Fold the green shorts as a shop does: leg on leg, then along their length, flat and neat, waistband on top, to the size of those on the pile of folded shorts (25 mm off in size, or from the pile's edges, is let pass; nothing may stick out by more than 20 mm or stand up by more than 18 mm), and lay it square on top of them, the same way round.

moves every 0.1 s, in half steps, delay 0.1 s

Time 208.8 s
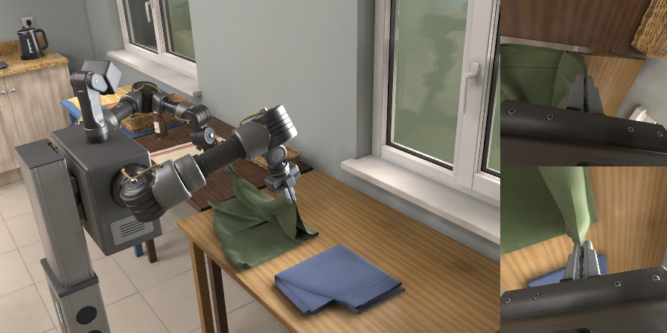C525 R518728654527595517579468552004e508633589 L465739743543586528572448547003e387657756

R463546474504500495500 L476530485504500495500
R460544475502500494500 L475528482505500493500
R458544474505500493500 L472530483505500493500
R456544473505500493500 L472526483503500492500
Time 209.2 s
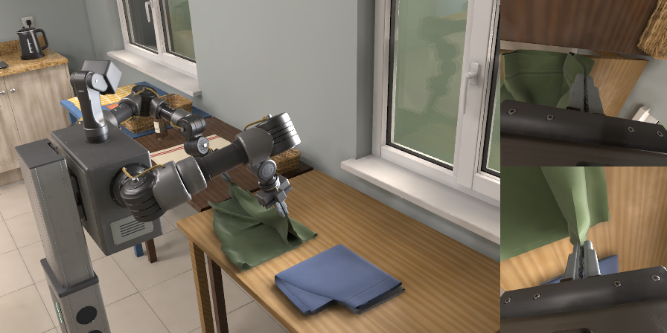C525 R512736650530593519578464551004e509637589 L460744740546583531570445545003e386660756

R457542472505500493500 L470526483503500492500
R456544469503500492500 L469526480505500493500
R457540472505500493500 L469526480505500493500
R456540469505500493500e493526530 L469524480505502493500
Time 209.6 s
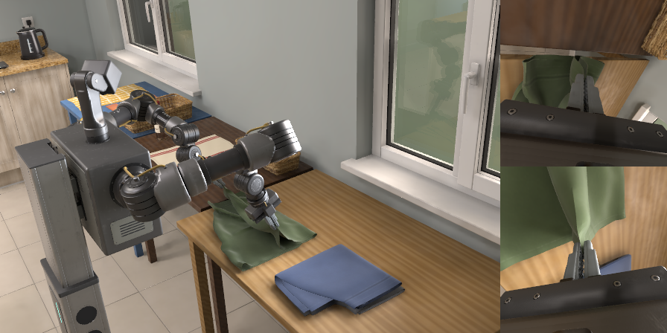C525 R502746644535591523576458550004e510644592 L454750736550580533567440544003e382666758

R456538469505500493500e493530530 L469524480505502493500
R453536470503500492500e492540533 L469522480505500493500
R455534471502500494500 L468520482505500493500
R457532472503500492500 L469518480505500493500
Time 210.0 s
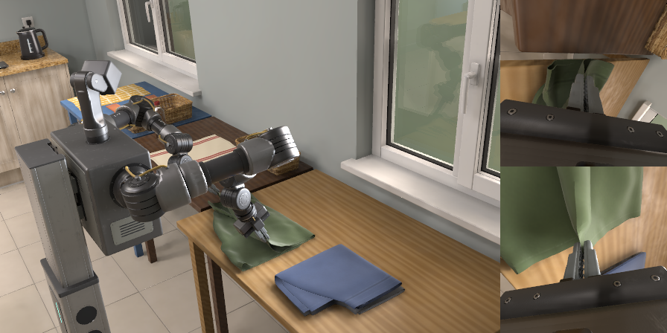C525 R495752638538589525574454549004e509649596 L449754733554577535564436542003e380670758

R456532469505500493500 L469518480504500495500
R457528472505500493500 L469516480505500493500e487520500
R459526472504502495500 L471514481505500493500e483522500
R464522476502500494500e447520585 L475514482504500495500
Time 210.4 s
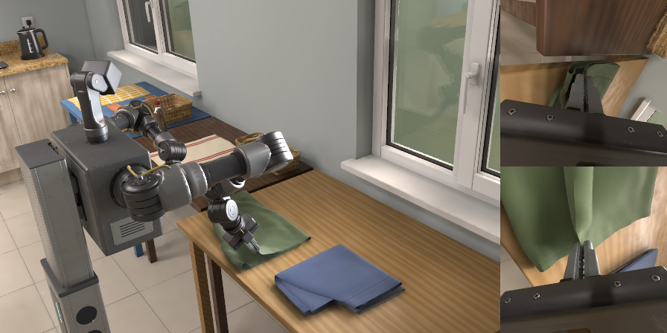C525 R486758632542586528572449547004e503659609 L442758729557573537561432540003e377676758

R469518480503500492500e431514594 L478512485501500496500
R476512485e431504590 L481510489501500496500
R480508486502502494500e435508572 L483506489e469520504
R487506489e452512550 L487504489e476514502
